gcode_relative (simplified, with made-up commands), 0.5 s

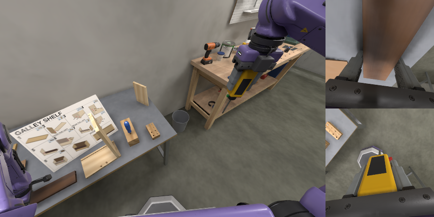R 433 -290 520, 1 0 -100, -12 -99 0, 46. L 229 669 18, -19 38 -91, -89 -45 0, 65. Base. Camera 129 -6 760, 67 -5 -74, -8 -100 0

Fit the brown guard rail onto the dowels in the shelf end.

T1 G91 G1 X0.0 Y0.0 Z0.0 A0.0 B0.0 C0.0 S36.2
T2 G91 G1 X0.5 Y0.0 Z23.8 A0.0 B0.0 C0.0 S54.6
